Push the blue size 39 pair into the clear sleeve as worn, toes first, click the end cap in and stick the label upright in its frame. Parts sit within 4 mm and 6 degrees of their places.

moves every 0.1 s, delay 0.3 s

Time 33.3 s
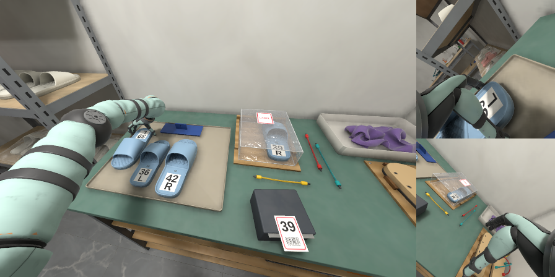C542 R609542266500600500520500598080t513490603i518589604m503590605e630542189 L414611387490600501599510487080t513519599i517406602m503403601e431546312 E511530

Lt500496502i501498499m500505502
Lt501500500m500505502
Lm500505501
Lm500505500
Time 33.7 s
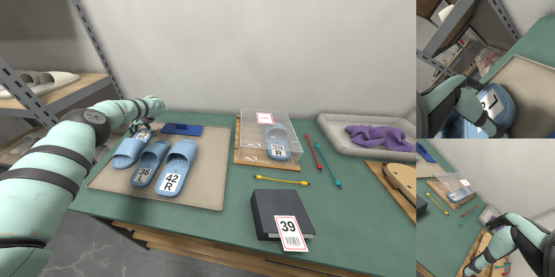C542 R609542266500600500519500598080t513490603i518589604m503590605e630542189 L414611387490600501599510487080t512515601i517416606m503408604e431546312 E511530

Lm500505500
Lm500505500
Lm500505500
Lm500505500
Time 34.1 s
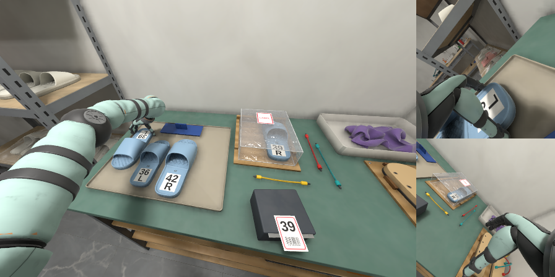C542 R609542266500600500520500598080t513490603i518589604m503590605e630542189 L414611387490600501599510487080t513515601i518415606m503414605e431546312 E511530

Lt500494502i500501500m500501500
Lt500481504i499508502m500504500
Lt500471504i499515502m500509500
Lt500470503i499518502m500512500
Lt500471503i500520502m500518499
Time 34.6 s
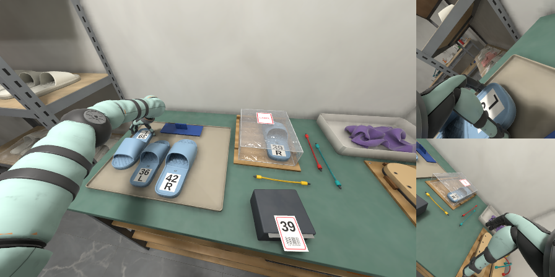C542 R609542266500600500519500598080t513490603i518589604m503590605e630542189 L414611387490600501599510487080t513513602i518417606m503418605e431546312 E511530

Lt500468503i500523499m501518498
L499497499
L500496499i500518498
L500496498
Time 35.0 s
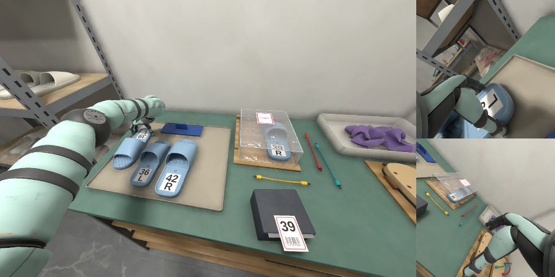C542 R609542266500600500520500598080t513490603i518589604m503590605e630542189 L414611387490600501599510487072t513507604i518422607m503421605e431546312 E511530

L499495498
L499494498
L499494498
L499493499t501474499i499517498m500513499
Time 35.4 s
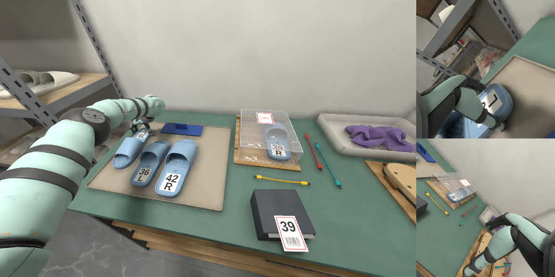C542 R609542266500600500519500598080t513490603i518589604m503590605e630542189 L414610387490600501599510487062t513501606i518427606m504426605e431546312 E511530

L500493499
L500494498
L499495498
Lt501475497i499516498m500512499
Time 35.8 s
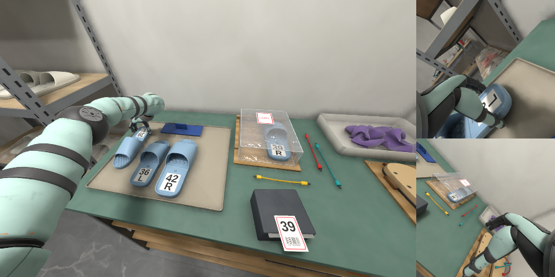C542 R609542266500600500519500598080t513490603i518589604m503590605e630542189 L414608387490600501599510487055t513497606i518429606m504428605e430544312 E511530

hold
hold
Lt501475496i500516497m500512498
L500496499t501474496i500516497m500513498
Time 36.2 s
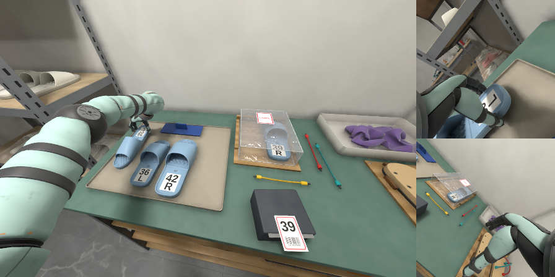C542 R609542266500600500519500598080t513490603i518589604m503590605e630542189 L414607387490600501599510487051t513495606i518432606m504431605e430543312 E511530

L500493498
L499489498
L499486498
L499483498
